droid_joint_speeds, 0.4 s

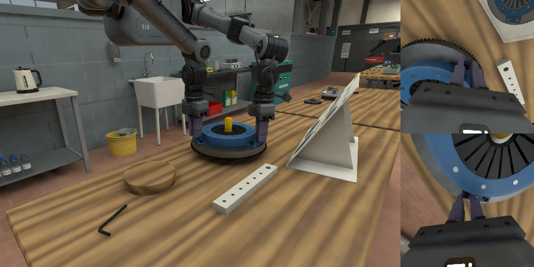R joints 90 19 -126 107 -56 -10 -87, 377 -99 937, 0 0 -100, 99 -13 0, 18. L joints 71 -3 -89 37 -76 -13 -5, 573 25 933, 0 0 -100, 73 -68 0, 18. Torso joints 560. Base. Camera 942 -670 1218, -65 68 -33, 73 68 -2

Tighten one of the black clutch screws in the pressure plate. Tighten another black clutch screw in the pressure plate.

[-0.01, -0.02, -0.02, -0.03, 0.02, 0.00, -0.07, 0.81, 0.00, 0.00, 0.00, 0.00, 0.00, 0.00, 0.00, 0.81, 0.000, 0.000, 0.000, 0.000]
